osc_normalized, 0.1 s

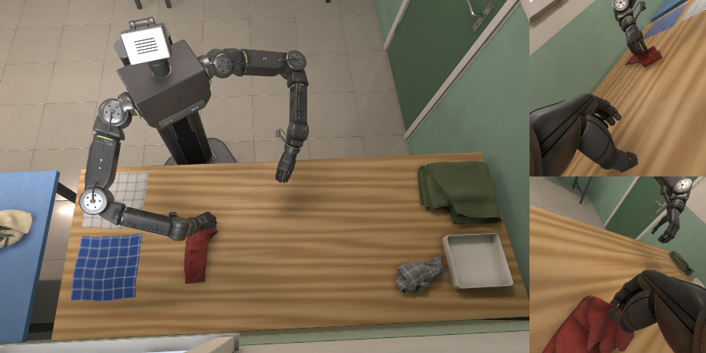R 478 -129 846, 0 0 -100, -8 100 0, 0, tips 13 36 102, 17 49 104, 3 49 104, -11 45 102, -23 47 92. L 475 240 902, 8 -12 -99, -57 81 -14, 52, tips 12 -7 105, 18 -71 105, 3 -72 105, -11 -72 102, -23 -72 92. Base. Camera 909 -119 2217, -32 20 -92, 54 84 0

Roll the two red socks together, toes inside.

[0.000, 0.000, 0.000, -0.001, 0.001, -0.006, 1.00, 0.000, 0.000, 0.000, 0.000, 0.000, 0.000, 0.000, 0.000, 0.000, 0.000, 0.000, 0.000, 0.000, 0.000, 0.000, 0.000, 0.000, 0.000, 0.000, 0.000, 0.000, -0.30, 0.000, 0.000, 0.000, 0.000, 0.000, 0.000, 0.000, 0.000, 0.000, 0.000, 0.000, 0.000, 0.000, 0.000, 0.000, 0.000, 0.000, 0.000]
